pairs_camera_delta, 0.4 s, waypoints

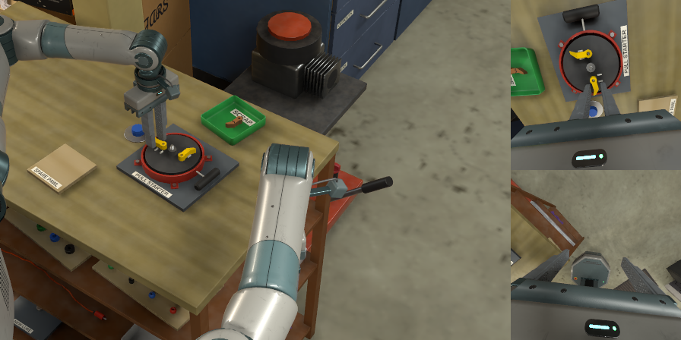R 45 180 1398, -2 70 71, 12 71 -70, 128. L -236 -76 1930, -2 71 71, -65 52 -54, 24. Base. Camera 1382, 1 -70 -71

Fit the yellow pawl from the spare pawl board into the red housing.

R: position x=+0 y=+0 z=+0 | L: position x=+0 y=+0 z=+0 rotation rx=-0.1 ry=+0.7 rz=+0.0 grip=-24 | base forward=+0 left=+0 turn_left=+0.0
